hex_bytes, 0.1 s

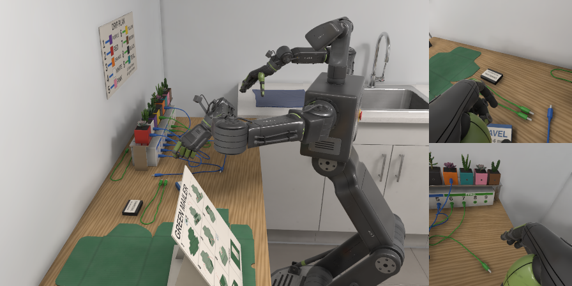R 172 566 1827, -27 90 -33, -77 0 64, 96, tips 15 -12 123, 21 106 124, 4 106 125, -13 107 122, -28 104 102. L -115 642 1316, -32 90 28, 66 0 75, 33, tips 15 -13 109, 16 -80 110, 7 -43 74, -10 -40 66, -21 -39 60. Base. Camera 764, 0 41 91, 100 1 0

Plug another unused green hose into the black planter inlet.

80A7FE80280080080000080080080080080080080080080080080080080080080083375E8DE7C97F4868A69800800800800800800800800800800800800800800800800800800
